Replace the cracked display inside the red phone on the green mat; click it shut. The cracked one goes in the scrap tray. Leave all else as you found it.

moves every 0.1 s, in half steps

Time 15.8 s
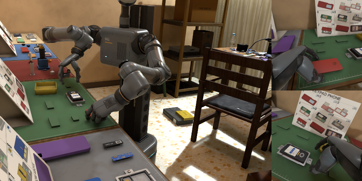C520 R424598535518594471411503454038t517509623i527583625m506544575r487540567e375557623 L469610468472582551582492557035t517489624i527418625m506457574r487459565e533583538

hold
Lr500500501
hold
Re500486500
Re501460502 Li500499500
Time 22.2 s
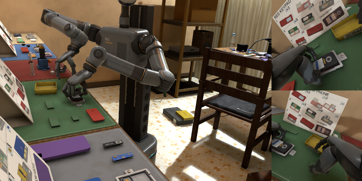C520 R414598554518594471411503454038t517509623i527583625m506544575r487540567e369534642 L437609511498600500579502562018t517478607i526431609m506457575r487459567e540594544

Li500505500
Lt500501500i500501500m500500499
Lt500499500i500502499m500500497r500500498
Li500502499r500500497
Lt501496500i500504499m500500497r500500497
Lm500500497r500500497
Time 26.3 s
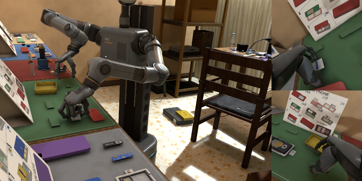C520 R414598554518594471411503454038t517509623i527583625m506544575r487540567e369534642 L447611465499600500579501561023t517481607i526427609m506457570r487459562e531585538

Lm500499504
Lm500500503r500500502
R501500497500498500500 Lt500502500i500497500m500500502r500500501
R513498481499488496500 L500494500t501504501i501495500r500500501
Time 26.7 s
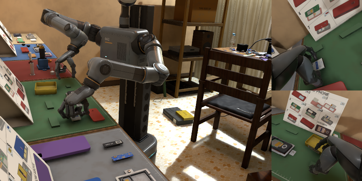C520 R414598553518594471411503454038t517509623i527583625m506544575r487540567e369534642 L447611465499600500579501561024t517481607i526426609m506457574r487460566e531585538

R524498463496476493500 L500486500
R529500455495472491500 L500478500
R531498454495470491500e502510487 L501472502t500501500
R531498454493470492500e503510484 L497460511
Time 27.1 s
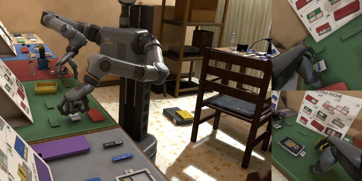C520 R421598545529592474422507437038t517509623i527583625m506544575r487540567e369537639 L447607465499600499579501561029t517485608i527422609m506456575r487460566e531583538

R531498454493472492500 L494452525503500501500
R531498454494472489500 L490468552505500503500
R531498454494470489500 L484490575508500504500
R531500454493470492500 L482502586510500505500
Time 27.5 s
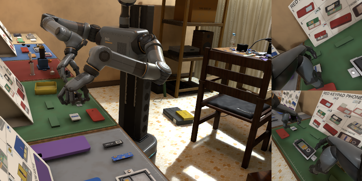C520 R428597535540589478438509422038t517509623i527583625m506544575r487540567e370541635 L445601475497600502579501561030t517485608i527422609m506456575r487460566e534583538

R531500454493472492500 L480502588510500505500
R529504455494472489500 L480504588510500505500
R526508458495474491500 L482502586510500505500
R517512474496484495500 L482502586512500505500
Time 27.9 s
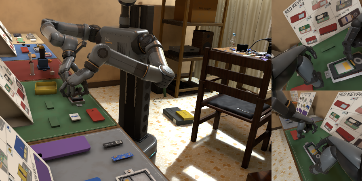C520 R435598525549586485456509410038t517509623i527583625m506544575r487540567e372548629 L441601494493599509579500562030t517485608i527422609m506456575r487460566e539589541

R506512492 L481504584509500503500
R503508501 L484512573508500504500
L488518554507500502500
R500502500 L493522530
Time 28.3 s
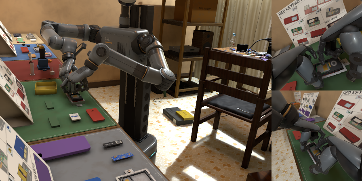C520 R435600524550585485458509409038t517509623i527583625m506544575r487540567e372549628 L438603510490599514578499562030t517485608i527422609m506456575r487460566e540593543

L499518509503500501500
L501510502
L500502500
hold
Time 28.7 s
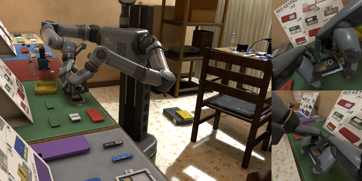C520 R435600524551585485458509409038t517509623i527583625m506544575r487540567e372549628 L437606511490598515578499562030t517485608i527422609m506456575r487460566e541594544

hold
hold
R501518502 L500510500
R501534502 L499520503
R501532502 L499522503
